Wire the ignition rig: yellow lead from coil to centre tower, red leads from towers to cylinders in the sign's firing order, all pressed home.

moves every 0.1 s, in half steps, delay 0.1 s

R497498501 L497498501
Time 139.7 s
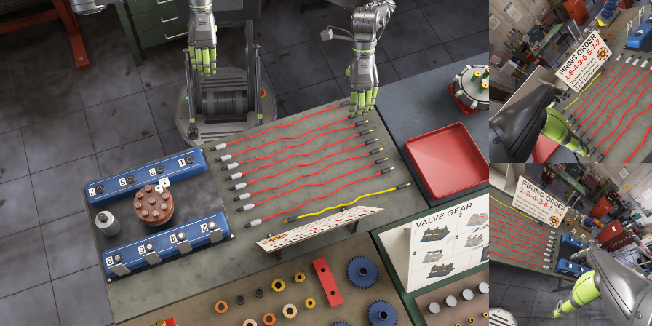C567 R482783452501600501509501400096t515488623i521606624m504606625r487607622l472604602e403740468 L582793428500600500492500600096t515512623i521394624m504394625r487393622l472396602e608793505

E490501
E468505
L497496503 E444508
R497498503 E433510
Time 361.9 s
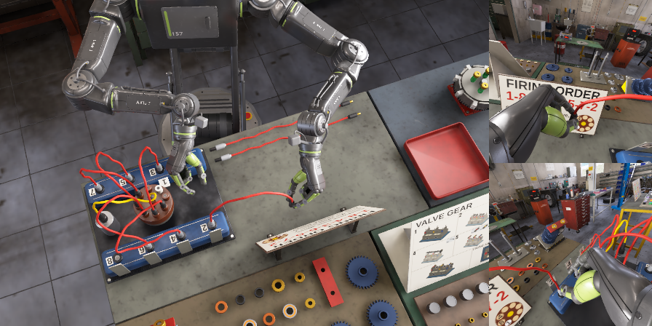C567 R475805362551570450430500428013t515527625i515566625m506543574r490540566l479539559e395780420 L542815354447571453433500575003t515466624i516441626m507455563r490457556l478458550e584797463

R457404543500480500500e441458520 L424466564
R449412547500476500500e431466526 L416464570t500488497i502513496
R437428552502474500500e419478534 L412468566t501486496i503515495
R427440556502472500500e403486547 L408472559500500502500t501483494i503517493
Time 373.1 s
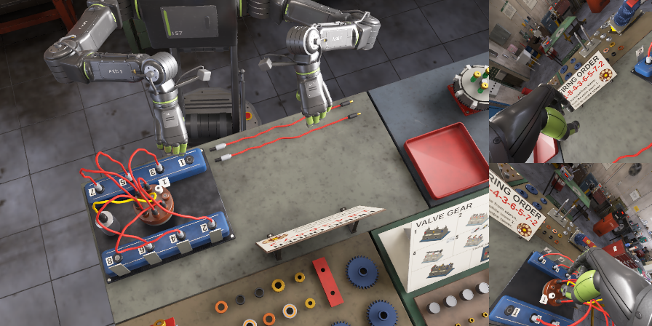C567 R465779378491600497528500404013t515527625i515566625m506543574r490540566l479539559e392754425 L549780402508600503472500596010t515471624i515435625m506457574r490459566l479461560e588771467

hold
hold
hold
hold
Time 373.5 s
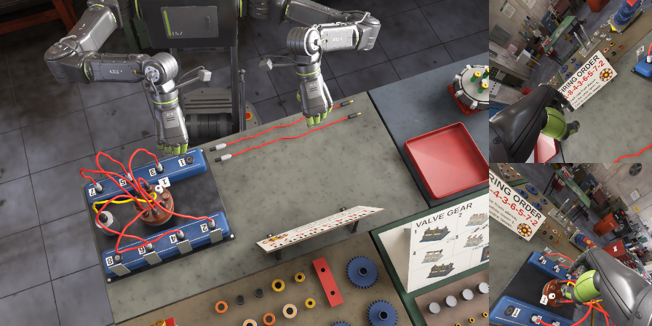C567 R465779377491600497529500404013t515527625i515566625m506543574r490540566l479539559e393754425 L549780401508600503471500596010t515471624i515435625m506457574r490459566l479461560e588771467

L494496502
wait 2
L496498502
hold
B499501500
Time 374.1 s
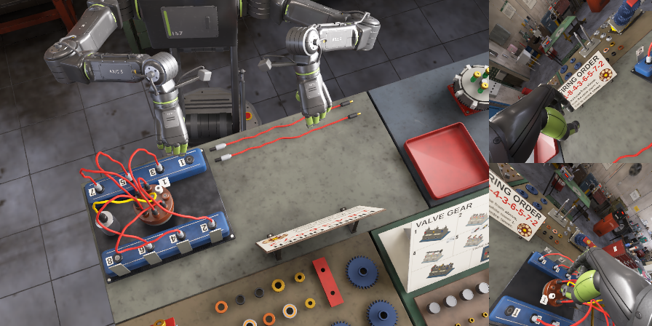C567 R465779377491600497529500404013t515527625i515566625m506543574r490540566l479539559e393754425 L549780401508600503471500596010t515471624i515435625m506457574r490459566l479461560e588771466

B493505502
B482513506
B470523511
B461530514
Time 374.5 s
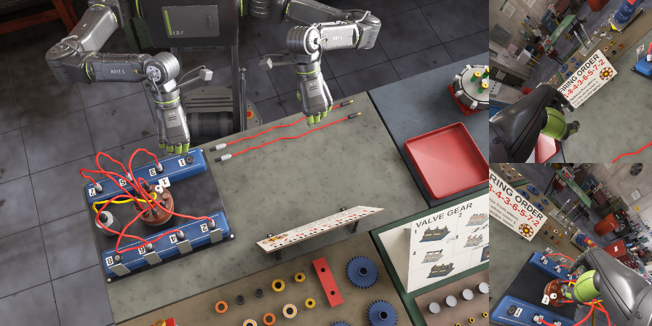C567 R467780379492600498529500404013t515527625i515566625m506543574r490540566l479539559e395754428 L550780404508600504471499596010t515471624i515435625m506457574r490459566l479461560e590771471

B455534516
R506496506 B452536516
B453535516
B458531514
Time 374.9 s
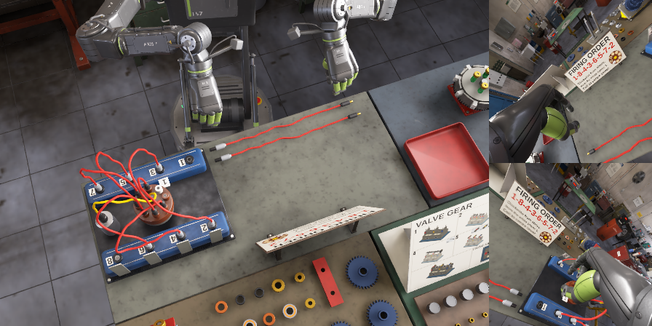C567 R488779402491600496534499406013t515527625i515566625m506543574r490540566l479539559e412754444 L570779430508600503466500594010t515471624i515435625m506457574r490459566l479461560e605771496

B466525512
B476517508
B489508504
hold
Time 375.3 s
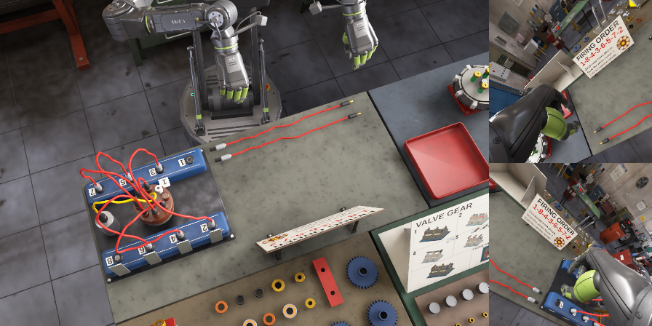C567 R502779418491600496537500407013t515527625i515566625m506543574r490540566l479539559e424755458 L583780450507600503463500593010t515471624i515435625m506457574r490459566l479461560e615771516

hold
hold
hold
hold
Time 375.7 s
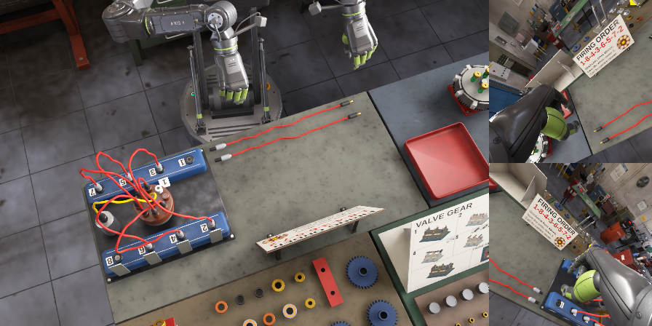C567 R501780416492600497537500407013t515527625i515566625m506543574r490540566l479539559e425754459 L582780448508600504463499593010t515471624i515435625m506457574r490459566l479461560e615771517

hold
hold
hold
hold
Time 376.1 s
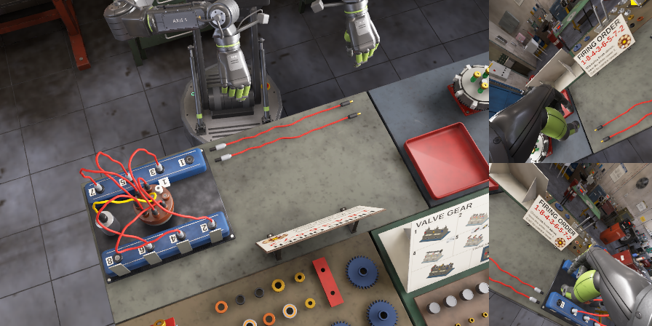C567 R503779418491600496537500407013t515527625i515566625m506543574r490540566l479539559e425754459 L583780450508600503463500593010t515471624i515435625m506457574r490459566l479461560e616771518

R492542496495500510500t500498500i500501500 L504538500505500488500t500502500i500498500
R491584491491500521500 L514580503509500479500
R491604489490500527500 L518598503510500475500
R489604489490502527500 L518598501510500473500
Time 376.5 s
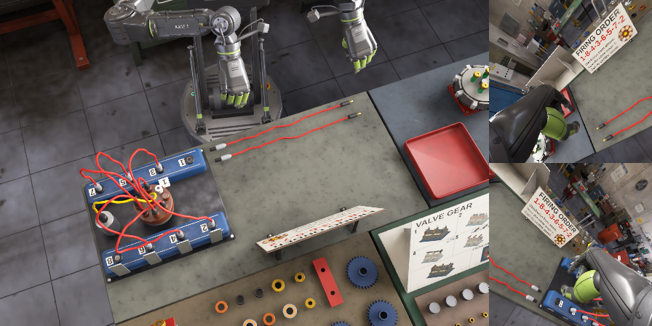C567 R501788417484599493537500407014t515526625i515567625m506543574r490540566l479539559e426757458 L585788449515599507463499593012t515472624i515434625m506457574r490459566l479461560e616774518

R487604487488502527500e517530491 L516598501510500473500
R485602487488500525500 L514596501510500473500
R485602489490500525500 L516596501510500473500
R487604489490502525500 L516598501510500473500e495530490
